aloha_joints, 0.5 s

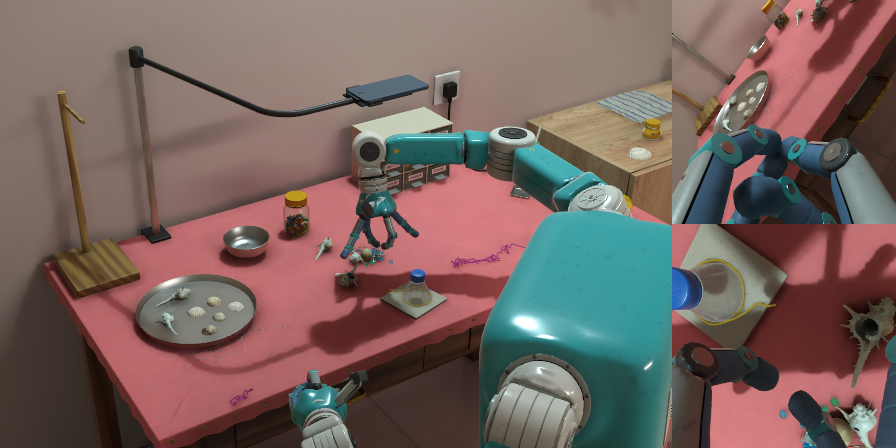R joints 71 64 -60 76 -76 97 -121, 503 -355 82, -23 20 -95, 81 -49 -31, 14, tips 0 -14 111, 92 0 112, 0 14 111, -92 0 112. L joints 8 37 -9 134 -112 49 -110, 417 148 120, 54 -81 -24, -83 -56 1, 0, tips 0 6 123, 12 0 124, 0 -6 122, 17 0 79. Torso joints 323. Camera -106 1186 1106, 36 -78 -50, -91 -42 0
[0.136, 0.638, -0.150, 2.338, -1.959, 0.852, -1.918, 0.00, 0.000, 0.006, 0.123, 0.012, 0.000, 0.124, 0.000, -0.006, 0.122, 0.017, 0.000, 0.079, 1.241, 1.119, -1.050, 1.321, -1.332, 1.696, -2.118, 0.11, 0.000, -0.014, 0.111, 0.092, 0.000, 0.112, 0.000, 0.014, 0.111, -0.092, 0.000, 0.112, 0.323]

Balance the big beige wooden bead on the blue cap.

[0.135, 0.638, -0.150, 2.338, -1.959, 0.852, -1.918, 0.00, 0.000, 0.006, 0.123, 0.012, 0.000, 0.123, 0.000, -0.006, 0.122, 0.017, 0.000, 0.080, 1.204, 1.237, -1.020, 1.372, -1.494, 1.483, -2.086, 0.11, 0.000, -0.014, 0.111, 0.096, 0.000, 0.108, 0.000, 0.014, 0.112, -0.094, 0.000, 0.110, 0.323]
